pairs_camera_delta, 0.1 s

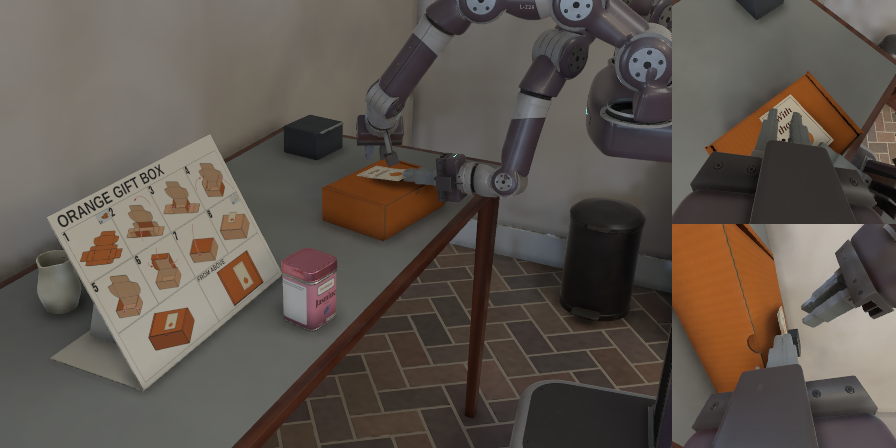R 162 -107 1875, -87 -8 49, -10 -94 -34, 0. L 87 -159 1883, -5 39 92, 100 -1 6, 20. Base. Camera 1579, 0 -90 -43

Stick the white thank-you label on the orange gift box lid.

R: position x=+0 y=+0 z=+0 grip=-1 | L: position x=+8 y=-7 z=+22 rotation rx=+0.0 ry=+1.4 rz=+0.6 | base forward=+0 left=+0 turn_left=+0.0
